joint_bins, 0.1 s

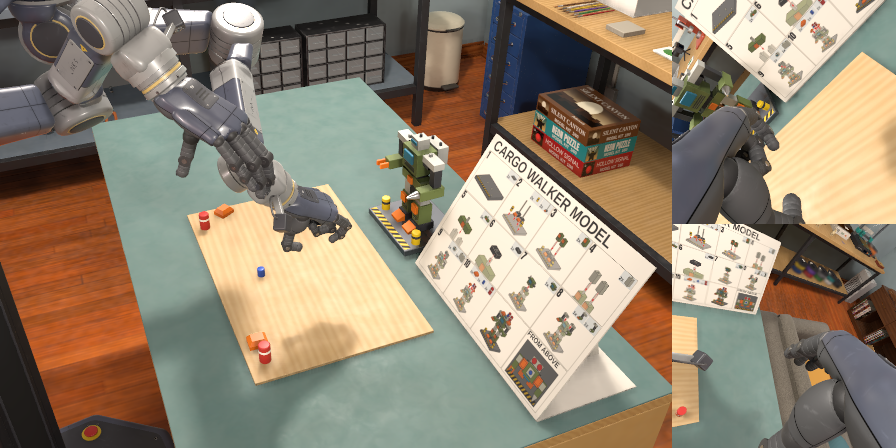R joints -66 83 51 102 -71 -97 -25, 483 -62 411, 0 0 -100, 100 0 0, 96, tips 15 -12 123, 21 106 124, 4 106 125, -13 107 122, -28 104 102. L joints 25 80 -109 85 45 -88 102, 535 171 127, -9 15 -98, -83 -56 -1, 31, tips 16 -15 107, 16 -79 108, 7 -44 74, -10 -40 66, -21 -39 59. Torso joints 696. Base. Camera 827 -809 914, -20 78 -59, 97 25 -1

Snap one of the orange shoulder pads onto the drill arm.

128 128 128 128 128 128 128 255 128 128 128 128 128 128 128 128 128 128 128 128 128 128 128 115 121 127 124 126 122 136 82 128 128 128 128 128 128 128 128 128 128 128 128 128 128 128 128 128 128 128
